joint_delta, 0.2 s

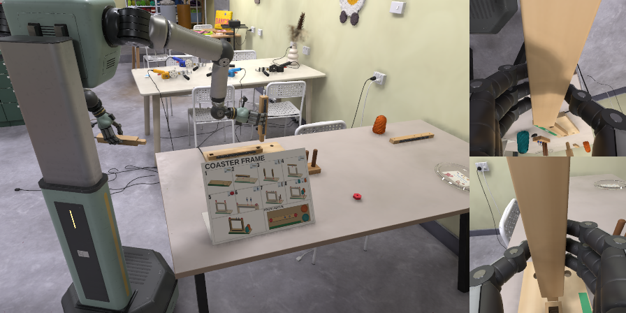R joints 66 49 -125 73 -44 -79 -81, 534 -641 968, 43 -88 -21, -90 -44 1, 30, tips 0 -24 144, 23 24 146, 0 24 147, -23 24 146. L joints 66 38 -124 116 -20 -34 -39, 339 57 878, 16 -38 -91, 99 2 17, 30, tips 0 24 144, 23 -24 147, 0 -24 147, -23 -24 147. Torso joints 926. Base. Camera -1001 -744 1594, 86 13 -49, 16 -99 1

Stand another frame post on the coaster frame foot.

R467479511482506490509485t500519493i500489497m500488497r500489497 L500500500501500500500485t500481493i500511497m500511497r500511497 B500500500
